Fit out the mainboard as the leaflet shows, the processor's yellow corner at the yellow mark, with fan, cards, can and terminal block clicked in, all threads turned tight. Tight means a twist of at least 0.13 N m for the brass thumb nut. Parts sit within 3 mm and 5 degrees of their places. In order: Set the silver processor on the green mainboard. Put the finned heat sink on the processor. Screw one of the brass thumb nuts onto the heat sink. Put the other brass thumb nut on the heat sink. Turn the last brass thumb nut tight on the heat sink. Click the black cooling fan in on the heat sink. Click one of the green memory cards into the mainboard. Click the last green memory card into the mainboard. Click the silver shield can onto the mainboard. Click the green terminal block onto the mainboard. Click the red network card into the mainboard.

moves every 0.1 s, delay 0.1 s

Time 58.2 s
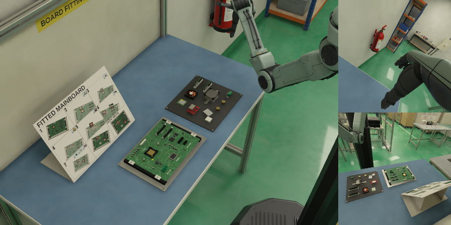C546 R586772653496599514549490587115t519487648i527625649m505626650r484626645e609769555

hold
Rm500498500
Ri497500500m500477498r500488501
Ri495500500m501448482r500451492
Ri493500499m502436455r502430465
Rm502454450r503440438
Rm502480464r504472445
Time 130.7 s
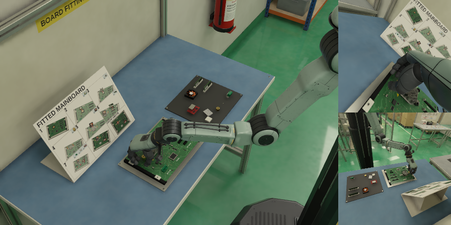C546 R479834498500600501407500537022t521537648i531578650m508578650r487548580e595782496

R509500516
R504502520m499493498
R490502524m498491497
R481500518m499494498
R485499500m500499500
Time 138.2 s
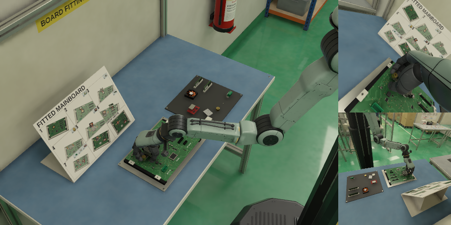C546 R481834504500600501407500538027t520534649i532579650m508581651r487548580e597783497

R492500497500514500500m500489497
R489500495500516500500m500491497
R489499493500516500500
R491499488500515501500i500501500m501496499
R494500485501515500500m501497499
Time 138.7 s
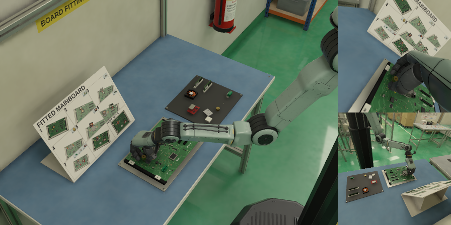C546 R477834502500600500420500561022t520534649i531577650m508574648r487548580e589778493

R496500486501516500500m500498499
R499499490500513500500
R504499496m500501500
R508500502m500504502
R509500509500500500500m500505502
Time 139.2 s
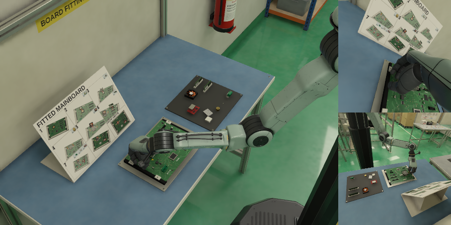C546 R476834497500600500434500575022t520534649i531578650m508573648r487548580e585776490

R510501513m499505502
R514502517
R513502520m499505501
R507502523501503498500
R503502524m496504501
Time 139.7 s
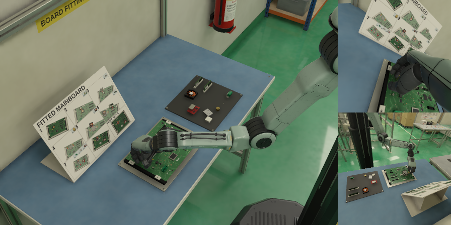C546 R477833498499600499432499573024t520534649i531578650m511577650r487548580e588778491

hold
Rm498498499
R501500497
R501500497m500498499
R501500499500500500500
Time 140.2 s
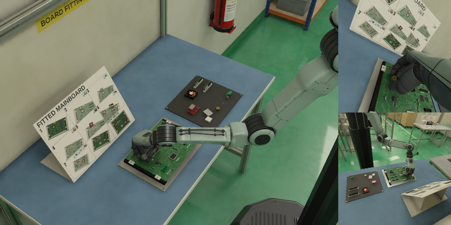C546 R478834504500600501434500575026t519534649i531578650m507580650r487548580e587777492

R498500499m500497500
R493500495
R489500489m500499500
R491500482
R498500484
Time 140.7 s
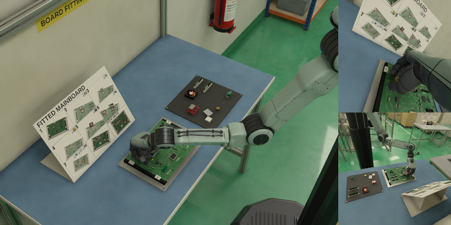C546 R475834500500600500434500575024t519534649i531578650m508577650r487548580e583775490

R505499494
R509499502
R509500508
R510501513
R514501516
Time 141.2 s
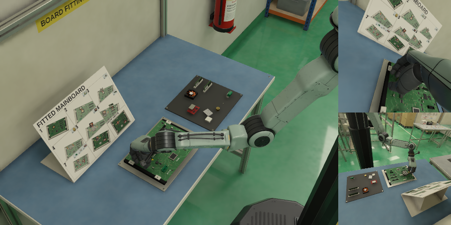C546 R477834498499600500433500574025t519534649i531578650m509578650r487548580e587777491

R513501519
R507502521m498498499
R504502521
R504501515m497496498
R500499502
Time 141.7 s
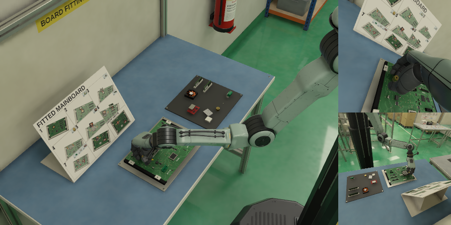C546 R479834505500600500434500575025t519534649i531578650m509578650r487548580e587778493

R499501497
R500500497
R498499497m499499500
R493500495m500500501
R490500490
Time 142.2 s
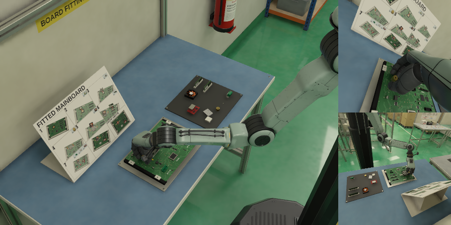C546 R478834503500600500434500575024t519534649i531578650m508577649r487548580e585776492

R492500483
R498500484
R504499492
R508499502
R510500509
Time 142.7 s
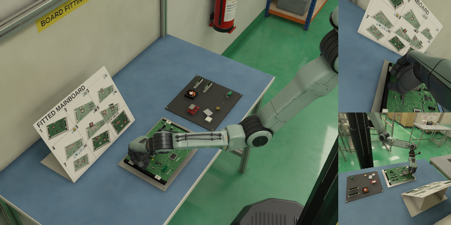C546 R476834497500600501434500575024t519534649i531578650m508577650r487548580e585776490

R510501513
R513501516m499500499
R513501518
R507502521m498499499
R503502521
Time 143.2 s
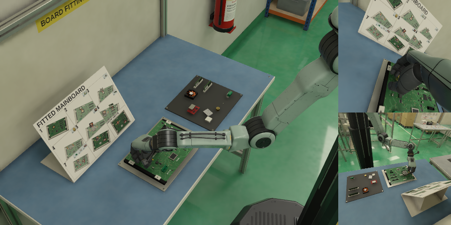C546 R477833499499600500432500573026t519534649i531578650m512581651r487548580e588778492

R502501511m497494498
R499499500
hold
R500500497
R501494500t500499500i500501500m500501500
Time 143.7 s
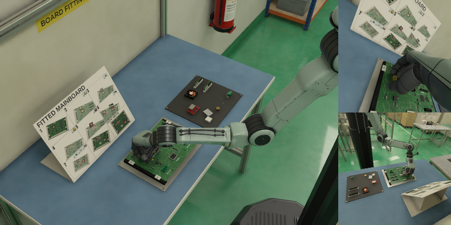C546 R478834504500600500434500575024t519534649i531578650m508577649r487548580e587777492

R502482502
R507477507500499503500
R518481516501499508500
R527487523502498512500
R530491525502497515500
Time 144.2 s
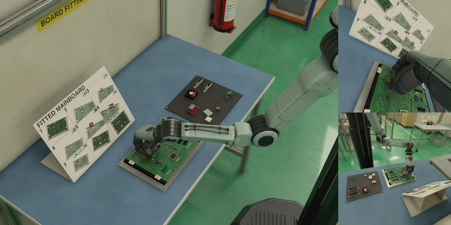C546 R483825508492600501433494574026t519533649i531579650m508578649r487548580e599784495

R532495526503497517500
R534497528505497516500
R537497531505497512500
R538497534505497505500
R539498536505497500500
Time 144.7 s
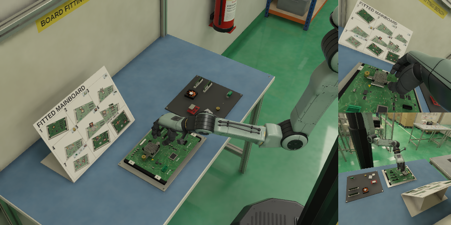C546 R500822524467594506433472569026t519533649i531579650m508578649r487548580e629791498

R538499537504496497500
R538501536504496497500
R539501536505496497500
R539501535505496497500
R538502535504497496500
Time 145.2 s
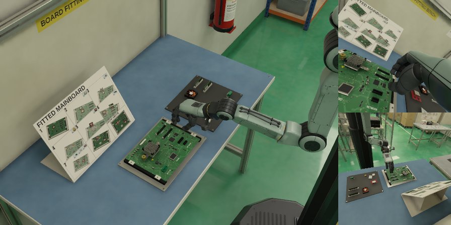C546 R522822544471595512426470560026t519533649i531579650m508578649r487548580e645792495

R538503536504497496500
R537504536504496496500
R538505536504496496500
R538506536503497494500
R537508535500497491500
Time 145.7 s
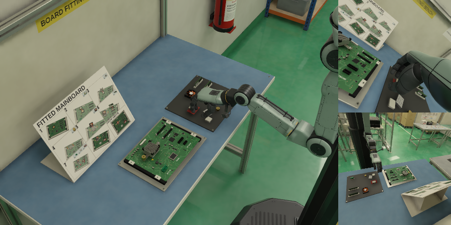C546 R543824564476596516420471553026t519533649i531579650m508578649r487548580e649791489

R532510534495497488500
R528511532492497486500
R524512527492497487500
R520513521493498490500
R514513515495499493500
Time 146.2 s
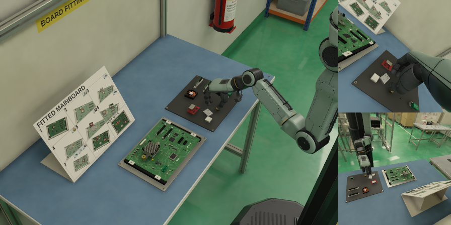C546 R560830580495600504413494549026t519533649i531579650m508578649r487548580e638792499

R509512509497499496500
R504511504
R501509502
R500505501
hold
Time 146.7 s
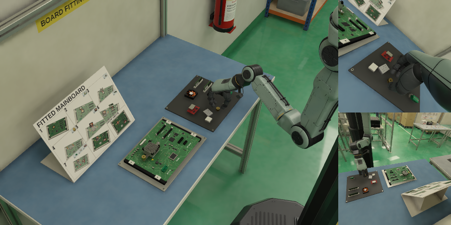C546 R563836584500600500412500548026t519533649i531579650m508578649r487548580e637792501

hold
R501504499
R501509499
R501510500
R500509500
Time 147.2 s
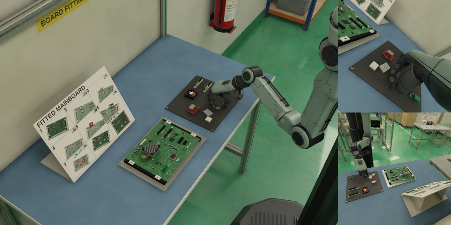C546 R563838584500600500412500548026t519533649i531579650m508578649r487548580e637792501

R500508500
R500506500
hold
hold
hold
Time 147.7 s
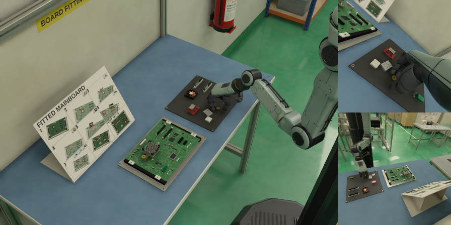C546 R564841584500600500412500548026t519533649i531579650m508578649r487548580e637792501

Rt500504500i500496500m500497500
Rt500505500i500494500m500496500
Rt500505500i500494500m500496500
Rt500505500i500494500m500496500
Rt500505500i500494500m500496500
Rt500505500i500494500m500496501
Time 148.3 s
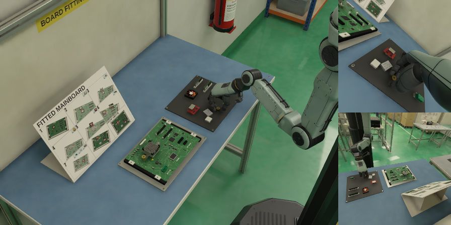C546 R564841584500600500412500548013t520540649i531571651m508573650r487548580e637792501

Rt500502500i500499499m500496500
Rt500500499m500495500
Rt500506498i499495498m500498498r500500499
Rt501511497i499492499m500497498r500500497
Ri499493499r500500496
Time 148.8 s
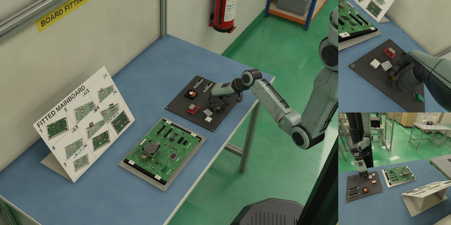C546 R563841584500600500412500548009t520541649i531568650m508570650r487548579e637792501

hold
R499494499r500500497
R496482496501500501500r500500497
R488475489504500504500r500500497
R479475480508500508500r500501497
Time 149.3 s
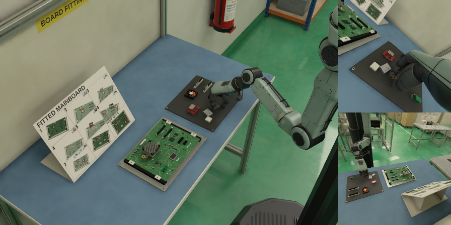C546 R561835582497600503413496548008t520542649i531568651m508570650r487548573e638792499

R472479473510500512500t500510497i498494498m500496498r500501497
R467485469511500514500t500509497r500501497
R464489468508499513500t500511497r500501497
R461491467503499509500t501512496i499493497m500495498
R458493466499499506500r500501498
